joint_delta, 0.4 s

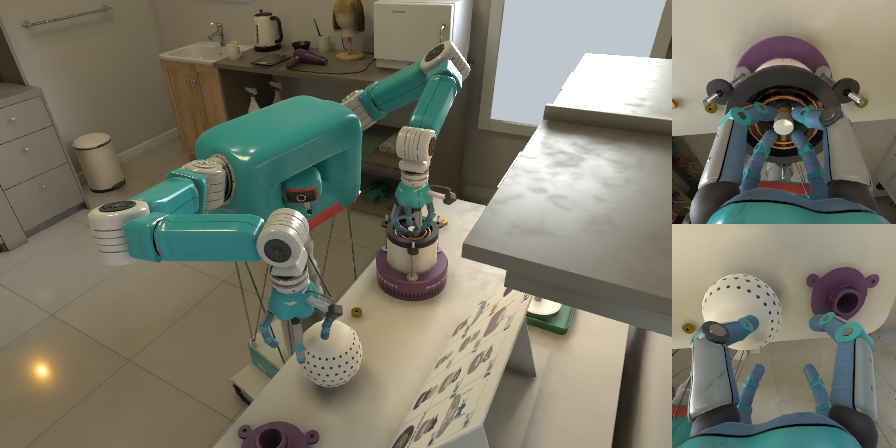R joints 92 80 -76 94 -76 93 -17, 485 -385 168, 1 0 -100, -61 -79 0, 74, tips 0 -44 123, 43 0 123, 0 43 123, -44 0 123. L joints 123 36 -101 96 -57 69 36, 423 34 152, 0 -1 -100, 79 -62 1, 28, tips 0 21 123, 21 0 123, 0 -21 123, -21 0 123. Torso joints 347. Base. Camera 961 -734 783, -60 58 -55, 72 69 -6

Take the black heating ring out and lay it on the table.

R568435501601539507681501t500500500i500500500m500500500r500500500 L500500500500500500500501i501500501m500500500r499500499 B500500500
